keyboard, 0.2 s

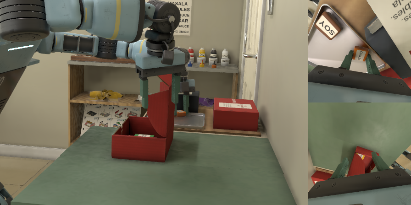R 23 212 1042, 4 99 17, -91 10 -40, 70. L 112 363 1583, 7 99 -15, 90 0 43, 39. Base. Camera 1192, 1 20 98, 100 -4 0

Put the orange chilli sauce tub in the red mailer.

L> a5 r21 s6 q2 x3
